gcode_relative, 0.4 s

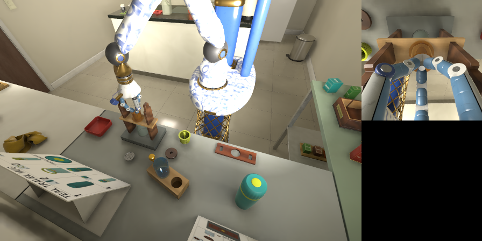R 393 -265 194, 0 -3 -100, -50 -87 2, 8, tips 0 -12 147, 10 6 146, -11 6 146. Base. Camera 799 148 679, -62 -29 -73, -37 93 -5

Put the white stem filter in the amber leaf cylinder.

G91 G1 X0.5 Y-0.4 Z-2.8 A0.0 B0.0 C0.0 S0.0
